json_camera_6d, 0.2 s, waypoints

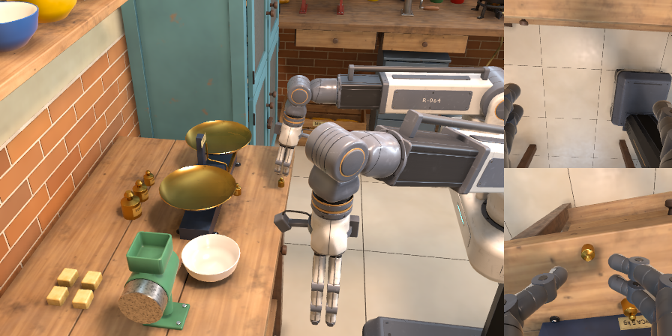R 94 -8 1493, -12 80 58, -26 54 -80, 40, tips 0 -29 145, 12 28 146, -12 28 146. L 118 181 830, 2 83 55, 15 -55 82, 126, tips 0 75 145, 12 -74 147, -12 -74 147. Camera 896, -1 -83 -55
{"right": {"position": [0.094, -0.008, 1.493], "rotation": [0.959, 0.248, -0.139, -0.256, 0.540, -0.802], "gripper": 0.040, "thumb": [0.000, -0.029, 0.145], "index": [0.012, 0.028, 0.146], "middle": [-0.012, 0.028, 0.146]}, "left": {"position": [0.118, 0.181, 0.830], "rotation": [-0.988, -0.073, 0.136, 0.154, -0.549, 0.821], "gripper": 0.126, "thumb": [0.000, 0.075, 0.145], "index": [0.012, -0.074, 0.147], "middle": [-0.012, -0.074, 0.147]}}

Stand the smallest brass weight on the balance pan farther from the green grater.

{"right": {"position": [0.095, 0.007, 1.505], "rotation": [0.959, 0.248, -0.139, -0.257, 0.540, -0.801], "gripper": 0.034, "thumb": [0.000, -0.027, 0.145], "index": [0.012, 0.025, 0.146], "middle": [-0.012, 0.025, 0.146]}, "left": {"position": [0.118, 0.181, 0.830], "rotation": [-0.988, -0.073, 0.136, 0.154, -0.549, 0.822], "gripper": 0.126, "thumb": [0.000, 0.075, 0.145], "index": [0.012, -0.074, 0.147], "middle": [-0.012, -0.074, 0.147]}}
